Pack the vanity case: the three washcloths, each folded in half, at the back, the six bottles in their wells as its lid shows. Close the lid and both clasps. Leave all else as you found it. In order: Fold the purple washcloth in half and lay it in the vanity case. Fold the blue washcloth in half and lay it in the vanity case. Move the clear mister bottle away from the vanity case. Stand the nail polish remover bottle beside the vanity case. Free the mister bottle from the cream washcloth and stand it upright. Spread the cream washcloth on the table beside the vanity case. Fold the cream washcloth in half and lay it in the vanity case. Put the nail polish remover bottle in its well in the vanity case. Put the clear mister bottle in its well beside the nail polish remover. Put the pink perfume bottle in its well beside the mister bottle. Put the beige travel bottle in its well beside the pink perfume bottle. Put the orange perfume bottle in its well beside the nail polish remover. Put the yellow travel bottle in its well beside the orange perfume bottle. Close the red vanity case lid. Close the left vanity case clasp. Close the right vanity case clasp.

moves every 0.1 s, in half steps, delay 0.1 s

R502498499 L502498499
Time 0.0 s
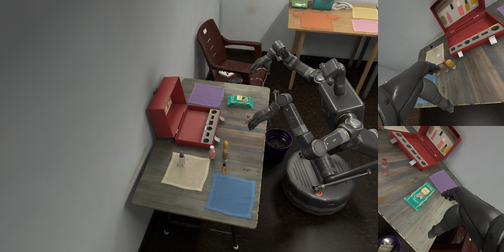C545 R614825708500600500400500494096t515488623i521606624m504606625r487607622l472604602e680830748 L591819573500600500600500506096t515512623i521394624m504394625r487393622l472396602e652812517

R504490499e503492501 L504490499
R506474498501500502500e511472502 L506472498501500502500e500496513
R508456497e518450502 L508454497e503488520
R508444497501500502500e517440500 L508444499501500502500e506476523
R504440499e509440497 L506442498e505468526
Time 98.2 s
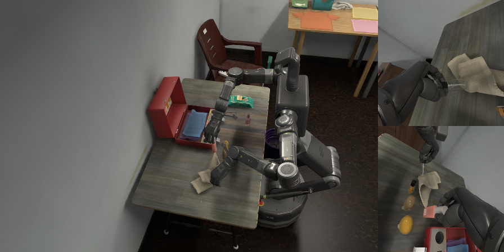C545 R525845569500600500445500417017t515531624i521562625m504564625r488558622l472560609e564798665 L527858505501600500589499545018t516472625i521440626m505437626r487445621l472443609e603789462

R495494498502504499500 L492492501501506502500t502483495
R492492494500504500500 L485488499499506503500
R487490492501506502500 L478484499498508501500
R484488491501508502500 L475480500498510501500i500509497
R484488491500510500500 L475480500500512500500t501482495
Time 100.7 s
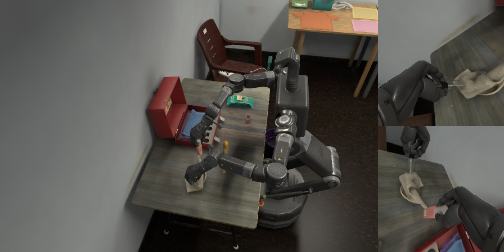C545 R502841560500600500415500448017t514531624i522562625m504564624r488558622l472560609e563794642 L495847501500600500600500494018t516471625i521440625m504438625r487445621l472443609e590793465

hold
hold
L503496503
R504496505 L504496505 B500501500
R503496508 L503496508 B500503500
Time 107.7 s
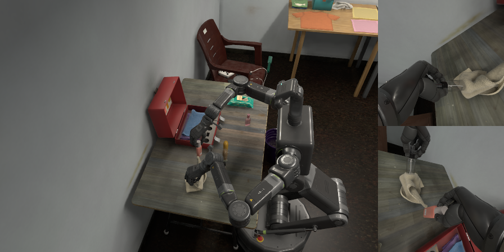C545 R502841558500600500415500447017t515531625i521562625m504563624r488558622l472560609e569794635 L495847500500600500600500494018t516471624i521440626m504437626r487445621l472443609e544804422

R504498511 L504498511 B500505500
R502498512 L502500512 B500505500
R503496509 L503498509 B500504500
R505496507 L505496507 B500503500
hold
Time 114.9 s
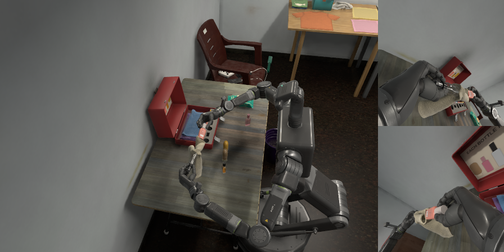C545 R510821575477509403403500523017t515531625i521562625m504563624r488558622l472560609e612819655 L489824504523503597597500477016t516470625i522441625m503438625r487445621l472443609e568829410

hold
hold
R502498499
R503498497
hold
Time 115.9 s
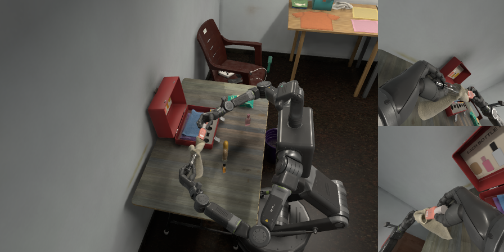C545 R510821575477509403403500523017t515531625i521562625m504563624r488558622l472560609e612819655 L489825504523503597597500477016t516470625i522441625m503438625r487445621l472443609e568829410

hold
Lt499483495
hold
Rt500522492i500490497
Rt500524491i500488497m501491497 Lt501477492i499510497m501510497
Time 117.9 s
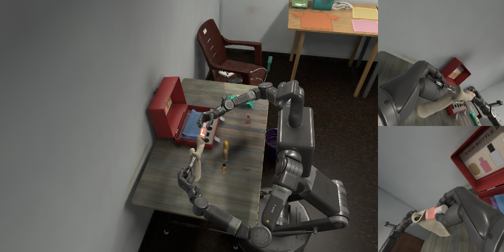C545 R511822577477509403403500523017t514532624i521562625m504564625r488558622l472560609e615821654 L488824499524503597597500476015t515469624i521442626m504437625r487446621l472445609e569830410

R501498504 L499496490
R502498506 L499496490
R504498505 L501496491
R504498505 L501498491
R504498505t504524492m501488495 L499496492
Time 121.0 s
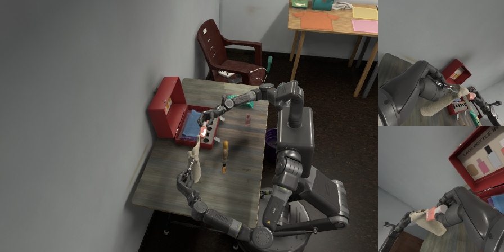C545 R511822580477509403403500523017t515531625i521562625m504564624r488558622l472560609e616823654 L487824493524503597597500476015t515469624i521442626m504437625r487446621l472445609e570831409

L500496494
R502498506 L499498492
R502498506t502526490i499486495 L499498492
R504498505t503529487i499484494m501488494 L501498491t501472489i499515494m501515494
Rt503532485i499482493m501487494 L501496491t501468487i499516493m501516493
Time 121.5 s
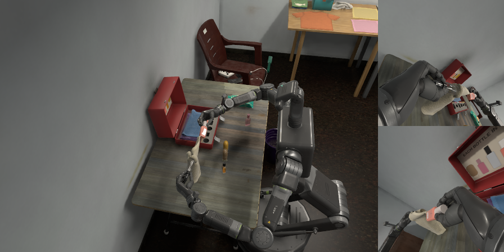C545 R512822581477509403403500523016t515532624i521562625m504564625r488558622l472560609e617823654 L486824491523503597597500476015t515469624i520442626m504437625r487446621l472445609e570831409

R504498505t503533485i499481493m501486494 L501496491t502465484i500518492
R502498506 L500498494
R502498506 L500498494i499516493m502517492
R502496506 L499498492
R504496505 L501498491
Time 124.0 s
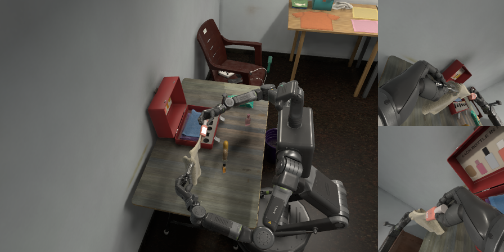C545 R512822583477509403403500523016t516532624i521562626m505564625r488558622l472560609e618824654 L485824487524503597597500476013t517468624i520443625m505437625r487446621l472445609e571831409

hold
hold
L501498496
L500496494
L500496494
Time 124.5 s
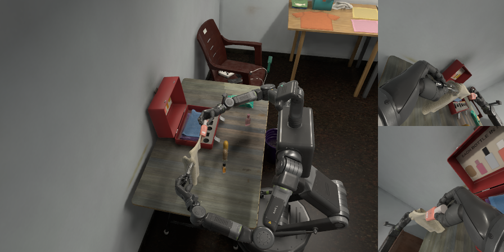C545 R512822583477509403403500523016t516532624i521562626m505564624r488558622l472560609e618824654 L485824487524503597597500476013t517468624i520443625m505437625r487446621l472445609e571831409

R502498506 L499496492
R503498508 L499498492
Rt502533485i499481492 L499498492
R503496508 L499498492
L499498490t502466484i500515494
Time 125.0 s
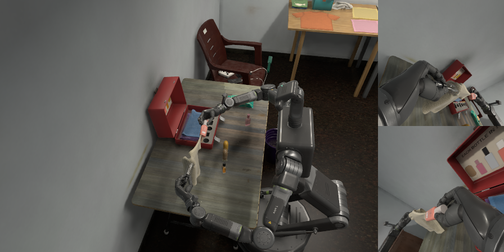C545 R512822583477509403403500523016t516532624i520563626m505564624r488558622l472560609e619824654 L485824486524503597597500476013t517468624i520443625m505437625r487446621l472445609e571831409

R503496508 L499498490
R503496509 L499496490
R503496509500502500500 L499496490
L498498488i497513495
R503498509 L498498488
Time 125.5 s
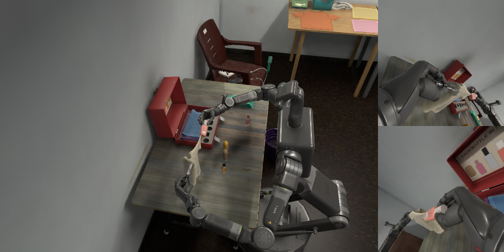C545 R512822583477509403403500523016t516532624i520563625m505564625r488558622l472560609e619824654 L485824485524503597597500476013t517468624i522444625m505437625r487446621l472445609e571831409

L498498488
R502496512 L498496488
R503498503 L502498495t500474490i499511496m499516493
R503498501t502529487i500483493m500487494 L501498497t500477491i500510496m499515493
R503498501t500522492i500487495m500489495 L501498497e501506504
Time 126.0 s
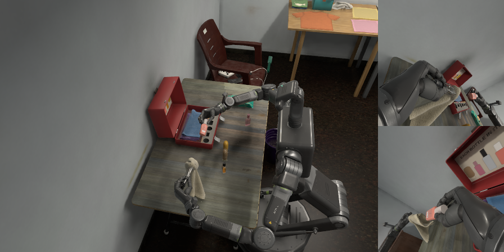C545 R512822585477509403403500524016t516532624i520562625m505564624r488558622l472560609e620824654 L484824483524503597597500476013t517468624i521443626m503437625r487446621l472445609e571831408

L501496497e502510506
R503498501t501523492 L501498496e503512508
L501498496e502508506
R503496503 Lt498477492i498509497e501504502
L501498497
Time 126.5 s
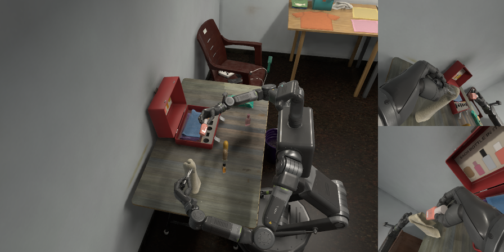C545 R513822585477509403403500523017t515531624i521562625m505564624r488558622l472560609e620824654 L484824482524503597597500476012t517468624i522444625m503438625r487446621l472445609e571833410

R503498503 L501498496
L501496496
L501496496
R503498501
L501496497
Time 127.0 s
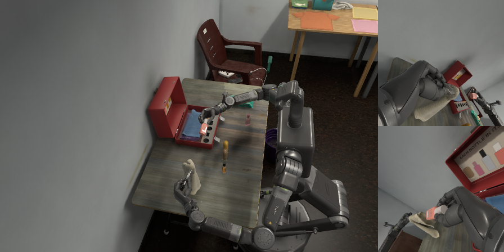C545 R513822586477509403403500524017t515531624i521561625m505564624r488558622l472560609e620825654 L484824481524503597597500476013t516469624i521443625m503438625r487446621l472445609e571833410

hold
R503498501t502525491i499488496 L501498497t498476491
hold
hold
hold
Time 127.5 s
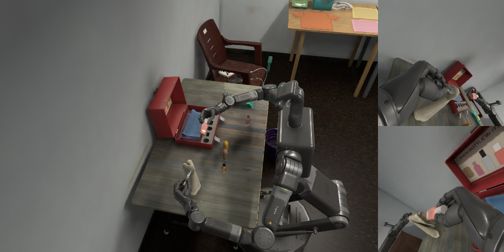C545 R513822586477509403403500523017t515531624i521562625m505564624r488558622l472560609e621825654 L483824480524503597597500476013t515469624i521444625m503438625r487446621l472445609e571833410

hold
hold
hold
hold
hold
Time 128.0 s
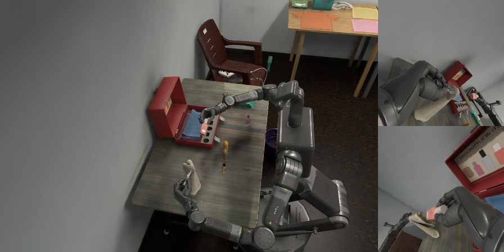C545 R513822586477509403403500524017t515531624i521562625m505564624r488558622l472560609e621825654 L483824480524503597597500476013t515469624i521444625m503437625r487446621l472445609e571833410

hold
hold
hold
hold
hold
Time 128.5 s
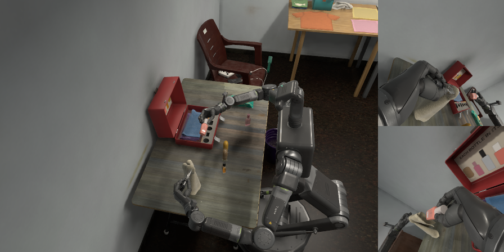C545 R513822586477509403403500524017t515531624i521562625m505564624r488558622l472560609e621825654 L483824480524503597597500476013t515469624i521444625m503437625r487446621l472445609e571833410

hold
hold
hold
hold
hold
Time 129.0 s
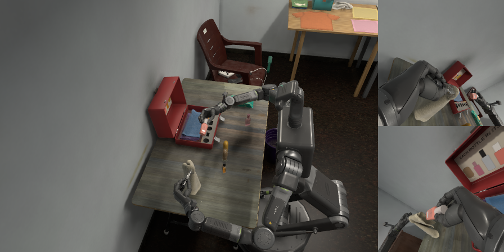C545 R513822586477509403403500524017t515531624i521562625m505564624r488558622l472560609e621825654 L483824480524503597597500476013t515469624i521444625m503437625r487446621l472445609e571833410

hold
R503498503t503525491m499490496
R506498504504498501500
R510498505509496501500 Lt498476491i500508497
R513498508513494500500
R517500511519490500500
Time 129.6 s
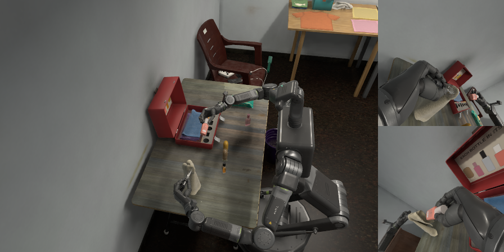C545 R514822587478513403402499522017t516531624i521562625m504563624r488558622l472560609e621824655 L483824480524503597597500476013t515468624i521444625m503437625r487446621l472445609e571833410

R520500514523488500500e506468513
R522502516526488502500
R524500515526490502500
R524502513525490500500
R524502513523488500500
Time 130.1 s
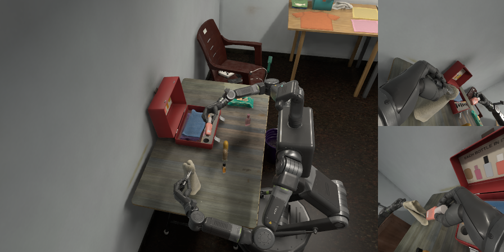C545 R520824591488534407401495511017t516531624i521562625m504563624r488558622l472560609e623816658 L483824480524503597597500476013t514468624i521444625m502437625r487446621l472445609e571832410

R522500514524488502500
R522500514526488502500
R524500513525488500500
R524502513525488500500t501524491
R524502513526488502500 Lm502516493
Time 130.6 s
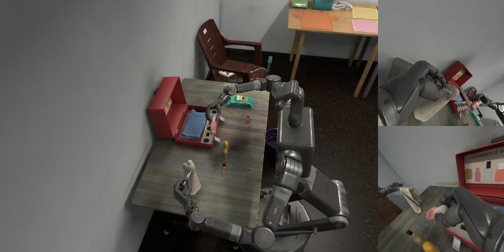C545 R526826595498556417400493498017t516531624i521562625m504563624r488558622l472560609e625810660 L484824480524503597597500476013t514468624i521444625m502437625r487446621l472445609e571833410

R524502513526488502500
R522500514526488502500
R521502512525488500500
R523502511525488500500
R525502510526488502500
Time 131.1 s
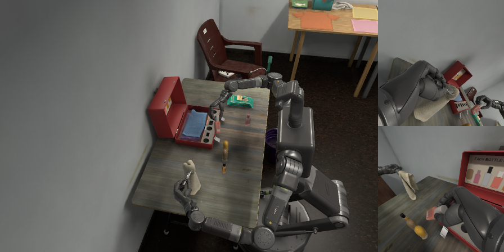C545 R532828598505573432401494486017t516531624i521562625m504563624r488558622l472560609e626807661 L484824480524503597597500476013t514468624i521444625m503437625r487446621l472445609e571832410

R523502511526488502500
R523504511525488500500 Lt500476491
R525504512525488500500
R527508512524490502500t500524491
R529512511524488502500
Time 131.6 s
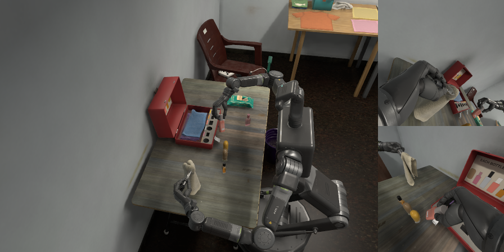C545 R539830603511588454403498474017t516531624i521562625m504564624r488558622l472560609e628803661 L483824480524503597597500476013t514468624i521444625m503437625r487446621l472445609e571832410

R531516510523486505500
R534518512523486507500
R536522513522486507500
R536526513520484508500
R538530512522484509500
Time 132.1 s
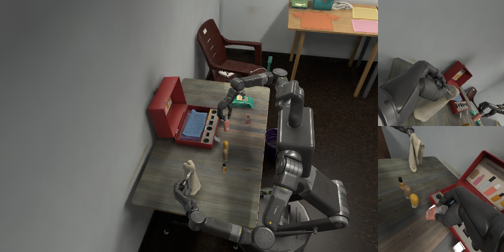C545 R547836607510596474408499462017t515531624i521562625m504564624r488558622l472560609e635799662 L484824480524503597597500476013t514468624i521444625m503437625r487446621l472445609e571832410

R541530513522484509500
R541530513522484507500
R536530511520484508500
R530534508520486508500 Lt501476491
R523540507513490506500
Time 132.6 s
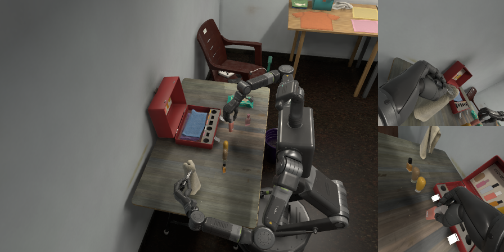C545 R556844610505600493414501450017t515531624i521562625m504564624r488558622l472560609e643794661 L484824480524503597597500476013t514468624i521444625m503437625r487446621l472445609e571832410

R514544504505496502500
R506542504
R503534501
R500524500
R500514500
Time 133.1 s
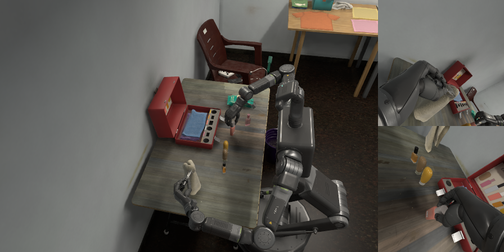C545 R558856611503600497415501447017t515531624i521562625m504564624r488558622l472560609e645793661 L484824481524503597597500476013t515468624i521444625m503437625r487446621l472445609e571832410

hold
hold
hold
R500498500
hold
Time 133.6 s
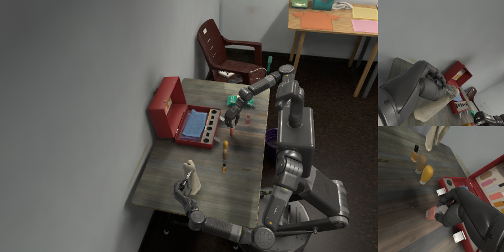C545 R558856611503600497415501447017t515531624i521562625m504564624r488558622l472560609e645794661 L484824480524503597597500476013t515468624i521444625m503437625r487446621l472445609e571832410

R500500500
R502502499
R502506499
R500506500
R500506500
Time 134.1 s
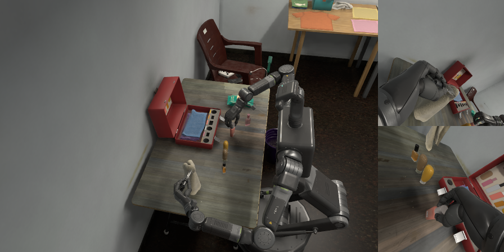C545 R558858611503600497415501447017t515531624i521562625m504564624r488558622l472560609e644794661 L484824480524503597597500476013t515468624i521444625m503437625r487446621l472445609e571832410

R500508500
R500508500
R502498499t501526490i499486495m501489496
Rt501527489i499485495
hold
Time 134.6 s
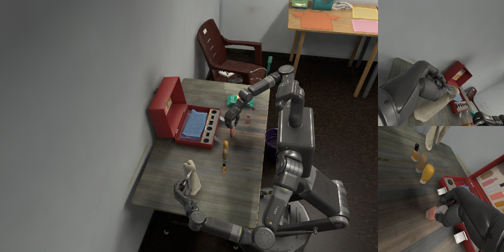C545 R558858611503600497415501447017t514531624i521562625m504564624r488558622l472560609e644794661 L484824480524503597597500476013t515468624i521444625m503437625r487446621l472445609e571833410

hold
Lt502475490i499508497m502516493
hold
Rt501523491i499487495
hold
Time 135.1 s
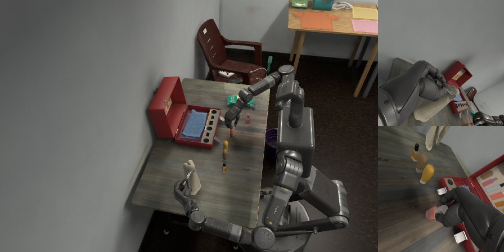C545 R558858611503600497415501447016t514532624i521562625m504564625r488558622l472560609e644794661 L484824480524503597597500476013t515468624i521444625m503437625r487446621l472445609e571832410

hold
hold
hold
hold
hold
Rt501518494i500490497m501492497
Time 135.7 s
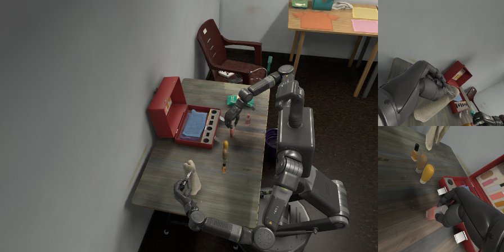C545 R558858611503600497415501447017t514531624i520562625m504564624r488558622l472560609e644794661 L484824480524503597597500476013t515468624i521444625m503437625r487446621l472445609e571832410

Rt500506498i500497499m500497499
Rt500499500i500501500m500501500l500501500
Rt500499500i500501500r500502500l500502500
Rt500499500i500502500m500502500r500503500l500503500
Rt500499500i500502500m500502500r500503500l500503500
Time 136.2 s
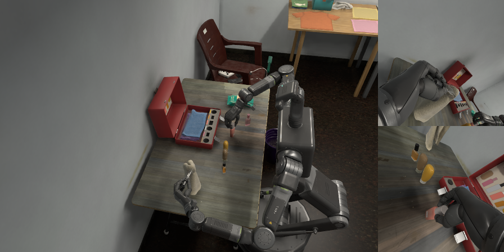C545 R558858611503600497415501447021t514529624i520564625m504566625r488559622l472561609e644794661 L484824480524503597597500476013t515468624i521444625m503437625r487446621l472445609e571832410

Rt500494500i500506500m500506500r500507500l500507500
Rt501489500i500511500m500511500r500513500l499515500
Ri500509500m500508500r500514500l500512500
Rm500503500r500509500l501508500
Rl501503500
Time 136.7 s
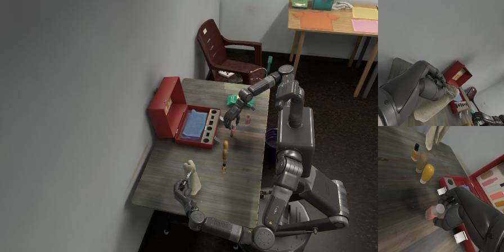C545 R558858611503600497415501447042t515518624i520575625m504576625r488576622l472577609e644794661 L484824480524503597597500476013t515468624i521444625m503437625r487446621l472445609e571832410

hold
hold
hold
hold
hold
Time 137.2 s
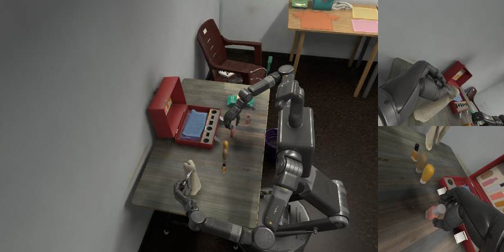C545 R558858611503600497415501447043t515517624i520575625m504575625r488576622l472578609e644794661 L484824480524503597597500476013t515468624i521444625m503437625r487446621l472445609e571832410

hold
hold
hold
R500494500 L501496502
R500488500 L502492506t500476491
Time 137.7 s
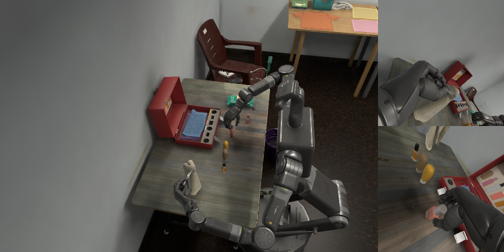C545 R558858611503600497415501447043t515517624i520575625m504575625r488576622l472578609e644794661 L484824480524503597597500476013t515468624i521444625m503437625r487446621l472445609e571832410

R500480500 L502486512
R500472500 L501482516
R502462499 L502478525
R500456500 L504474528
R497456497500502500500 L503476533
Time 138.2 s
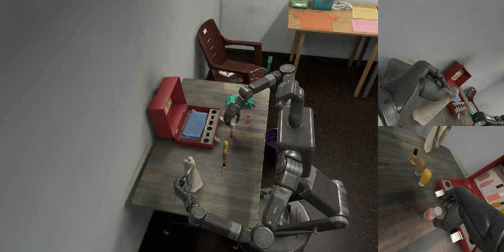C545 R558850611503600497415501447043t515517624i520575625m504575625r488576622l472578609e645792661 L484819486524503597597500476013t515468624i521444625m503437625r487446621l472445609e570831410

R493460492500506500500 L505480539498500501500
R489464487501510502500 L505488545494500502500
R487466486503514501500 L503492546492498503500
R484468484503516501500 L504496549492500501500
R483470481501516502500 L507496551494500500500
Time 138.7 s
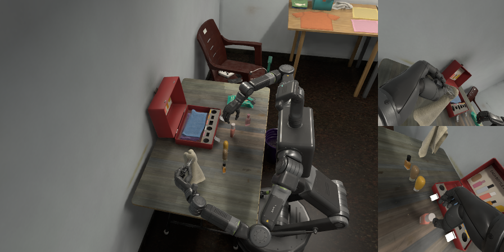C545 R555841609502600498411501455043t515517624i520575625m504575625r488576622l472578609e643794661 L485816496524508597597500476013t515468624i521444625m503437625r487446621l472445609e567830411

R483472481501516502500 L506496549494500502500
R483472481503516501500 L505498551492498503500e479486505
R483472481503514501500 L504498549492498503500e477482506
R483472481503514501500 L506498549492500503500t501474489i499509496
R485470482503516501500 L506496549492500503500t500476490
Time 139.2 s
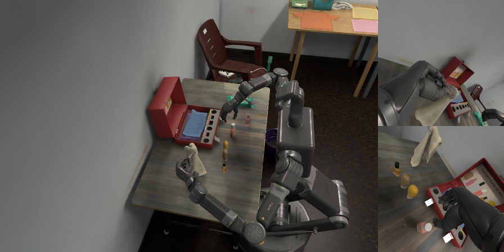C545 R551834603501600499405500468043t515517624i520575625m504575625r488576622l472578609e633800662 L486816510523514596597500477013t515468624i521444625m503437625r487446621l472445609e561827413

R486472484500514500500 L506498547492500501500t500476491i499508497
R488476485500512500500 L505498539494500500500t501474490i499509497
R491482486501510502500 L504498530496498501500t501476490i499508497
R494486489503506501500 L503496522t501476491
R498492494502504499500 L503496514498500501500
